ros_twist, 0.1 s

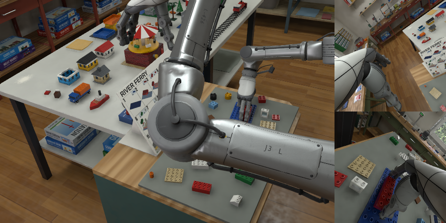R 528 -531 49, 2 0 -100, -4 100 0, 99, tips 9 -5 134, 26 110 136, 7 110 135, -11 46 61. L 675 -5 600, 0 0 -100, -100 0 0, 104, tips 9 10 133, 25 -112 135, 6 -113 135, -11 -113 131. Base. Camera 293 661 957, 37 -71 -60, -90 -42 -6

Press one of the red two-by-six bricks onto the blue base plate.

right_twist: {linear: {x: 0.001, y: -0.004, z: 0.048}, angular: {x: -0.03, y: 0.04, z: -0.02}}
right_gripper: {position: 0.086}
right_thumb: {thumb_x: 0.004, thumb_y: 0.032, thumb_z: 0.001}
right_index: {index_x: 0.004, index_y: -0.035, index_z: 0.001}
right_middle: {middle_x: 0.000, middle_y: -0.035, middle_z: 0.000}
right_ring: {ring_x: 0.000, ring_y: 0.000, ring_z: 0.000}
left_twist: {linear: {x: 0.000, y: 0.000, z: 0.000}, angular: {x: 0.00, y: 0.00, z: 0.00}}
left_gripper: {position: 0.104}
left_thumb: {thumb_x: 0.000, thumb_y: 0.000, thumb_z: 0.000}
left_index: {index_x: 0.000, index_y: 0.000, index_z: 0.000}
left_middle: {middle_x: 0.000, middle_y: 0.000, middle_z: 0.000}
left_ring: {ring_x: 0.000, ring_y: 0.000, ring_z: 0.000}
cmd_vel: {linear: {x: 0.000, y: 0.000}, angular: {z: 0.00}}
